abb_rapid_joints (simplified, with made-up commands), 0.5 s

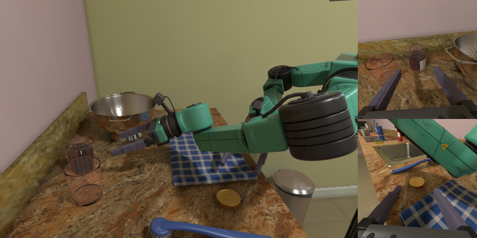R joints 78 -2 -110 104 20 -13 -118, 247 334 53, -13 91 -39, 99 11 -7, 80. L joints 1 97 -29 115 2 -56 -68, 532 498 89, 74 57 -36, 62 -78 3, 80. Torso joints 732. Camera 67 819 401, 57 -71 -40, -78 -63 1
T_ROB_R: MoveAbsJ [78.3,-1.7,-109.6,103.6,20.2,-13.4,-118.4], v10, fine, tool0;
T_ROB_R: g_MoveTo 80.0;
T_ROB_L: MoveAbsJ [1.3,96.6,-29.0,114.7,2.1,-56.3,-68.1], v10, fine, tool0;
T_ROB_L: g_MoveTo 80.0;
Set_torso [731.6];

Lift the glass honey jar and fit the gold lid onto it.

T_ROB_R: MoveAbsJ [75.2,-2.4,-109.7,101.4,15.6,-12.6,-121.2], v30, fine, tool0;
T_ROB_L: MoveAbsJ [0.4,94.1,-28.0,112.9,-0.5,-56.1,-70.2], v20, fine, tool0;
